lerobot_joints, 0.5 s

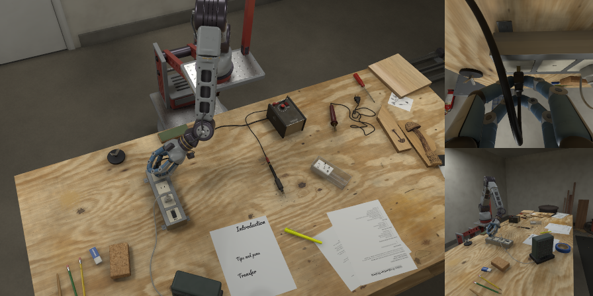R joints 27 36 113 -89 44 48, 722 -431 83, 0 -79 -62, 100 0 -1, 8, tips 19 -12 145, 18 13 146, -18 4 145, -18 -4 145. Torso joints 436. Camera 1566 -579 1380, -52 26 -81, 40 92 4
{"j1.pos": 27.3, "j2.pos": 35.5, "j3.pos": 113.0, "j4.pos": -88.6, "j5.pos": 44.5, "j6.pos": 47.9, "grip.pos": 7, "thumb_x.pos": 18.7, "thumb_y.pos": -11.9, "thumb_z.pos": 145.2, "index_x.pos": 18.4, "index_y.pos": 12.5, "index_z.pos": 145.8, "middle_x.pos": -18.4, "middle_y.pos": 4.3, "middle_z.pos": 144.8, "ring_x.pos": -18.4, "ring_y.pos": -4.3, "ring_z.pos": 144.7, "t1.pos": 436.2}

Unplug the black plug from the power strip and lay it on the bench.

{"j1.pos": 27.2, "j2.pos": 32.5, "j3.pos": 112.7, "j4.pos": -85.0, "j5.pos": 44.6, "j6.pos": 43.2, "grip.pos": 0, "thumb_x.pos": 18.3, "thumb_y.pos": 11.1, "thumb_z.pos": 133.2, "index_x.pos": 18.4, "index_y.pos": -23.9, "index_z.pos": 123.3, "middle_x.pos": -18.4, "middle_y.pos": -27.1, "middle_z.pos": 122.8, "ring_x.pos": -18.4, "ring_y.pos": 27.1, "ring_z.pos": 122.8, "t1.pos": 436.3}
